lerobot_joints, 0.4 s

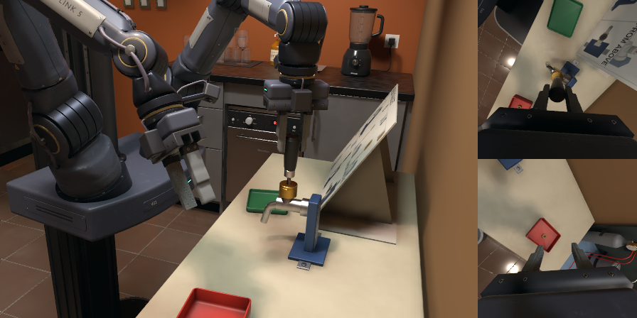R joints 1 -1 -3 121 -48 32 143, 444 -316 206, 53 -15 -84, 73 -42 54, 56. L joints -34 47 5 65 -20 81 -10, 494 -57 221, 0 0 -100, 80 60 0, 30. Torso joints 519. Base. Camera 753 -802 491, -42 83 -36, 89 46 3
{"right_j1.pos": 1.4, "right_j2.pos": -0.7, "right_j3.pos": -2.8, "right_j4.pos": 120.9, "right_j5.pos": -47.7, "right_j6.pos": 31.7, "right_j7.pos": 142.6, "right_grip.pos": 51, "left_j1.pos": -33.6, "left_j2.pos": 46.9, "left_j3.pos": 5.0, "left_j4.pos": 65.4, "left_j5.pos": -19.9, "left_j6.pos": 81.0, "left_j7.pos": -10.2, "left_grip.pos": 27, "t1.pos": 519.3, "forward.pos": 0.0, "left.pos": 0.0, "turn_left.pos": 0.0}

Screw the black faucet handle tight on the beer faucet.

{"right_j1.pos": 1.4, "right_j2.pos": -0.7, "right_j3.pos": -2.8, "right_j4.pos": 120.8, "right_j5.pos": -47.7, "right_j6.pos": 31.7, "right_j7.pos": 142.6, "right_grip.pos": 51, "left_j1.pos": -27.8, "left_j2.pos": 47.6, "left_j3.pos": 15.9, "left_j4.pos": 65.7, "left_j5.pos": -27.4, "left_j6.pos": 82.5, "left_j7.pos": -58.9, "left_grip.pos": 20, "t1.pos": 519.3, "forward.pos": 0.0, "left.pos": 0.0, "turn_left.pos": 0.0}
